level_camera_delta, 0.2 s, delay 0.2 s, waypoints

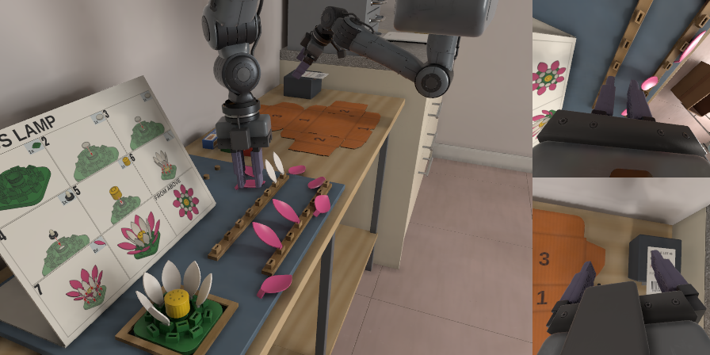R 113 379 1567, -48 79 39, 20 -33 92, 94. L -32 409 783, 10 99 -6, 98 -10 -15, 23. Base. Camera 512, 0 46 89, 100 0 0

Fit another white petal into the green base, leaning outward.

R500500500500500500500 L518499592501518490500 B500500500
